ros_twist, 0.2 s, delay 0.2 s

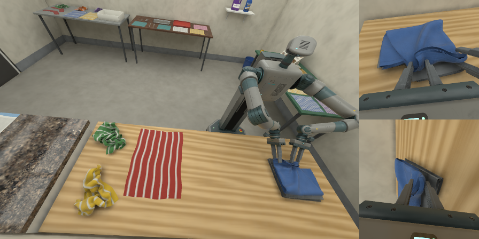R 620 23 865, 82 15 -56, -57 0 -82, 36. L 622 158 864, 75 -18 -64, -14 -98 11, 36. Base. Camera 1051 -793 1752, -63 5 -77, -5 99 11

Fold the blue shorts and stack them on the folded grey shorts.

right_twist: {linear: {x: -0.093, y: -0.004, z: 0.016}, angular: {x: 0.04, y: 0.27, z: 0.00}}
right_gripper: {position: 0.036}
left_twist: {linear: {x: -0.092, y: 0.007, z: 0.017}, angular: {x: 0.04, y: 0.29, z: 0.00}}
left_gripper: {position: 0.036}
cmd_vel: {linear: {x: 0.000, y: 0.000}, angular: {z: 0.00}}
